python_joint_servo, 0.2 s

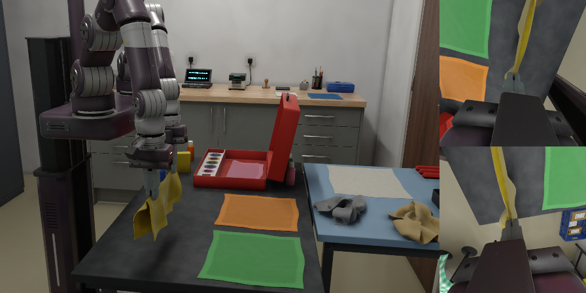R joints 46 36 7 119 1 19 -136, 300 -438 187, 0 1 -100, 100 -2 0, 3. L joints -61 62 -19 99 0 28 -29, 307 -258 190, 9 -15 -98, -100 1 -9, 3. Torso joints 812. Base. Camera 569 -1372 586, -11 95 -28, 99 12 1
right.servo_j([0.805, 0.623, 0.123, 2.069, 0.012, 0.334, -2.370])
right.gripper.move(0.003)
left.servo_j([-1.068, 1.078, -0.323, 1.719, -0.006, 0.489, -0.512])
left.gripper.move(0.003)
torso.move(0.812)
base.move(0.000, 0.000, 0.000)

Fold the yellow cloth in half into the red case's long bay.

right.servo_j([0.805, 0.623, 0.123, 2.069, 0.009, 0.333, -2.368])
right.gripper.move(0.000)
left.servo_j([-1.068, 1.078, -0.323, 1.720, -0.010, 0.488, -0.508])
left.gripper.move(0.000)
